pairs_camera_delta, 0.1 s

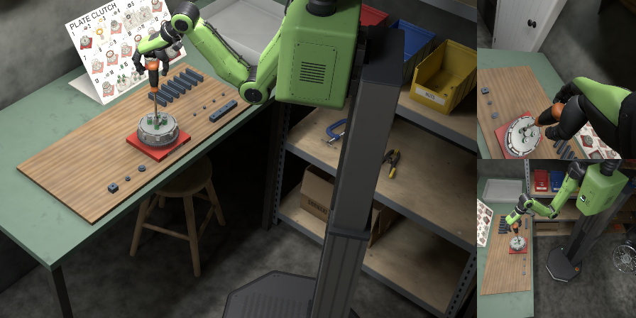R -252 -260 1942, -1 67 75, -98 -16 13, 51, tips 15 14 124, 24 80 126, 7 79 125, -10 41 64. Base. Camera 2317, 4 -73 -69

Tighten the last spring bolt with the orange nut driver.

position x=+0 y=+0 z=+0 rotation rx=-0.1 ry=-0.1 rz=+0.0 grip=+1 thumb thumb_x=+0 thumb_y=+0 thumb_z=+0 index index_x=+0 index_y=+1 index_z=+0 middle middle_x=+1 middle_y=+0 middle_z=+0 ring ring_x=+0 ring_y=-1 ring_z=+1 | base forward=+0 left=+0 turn_left=+0.0
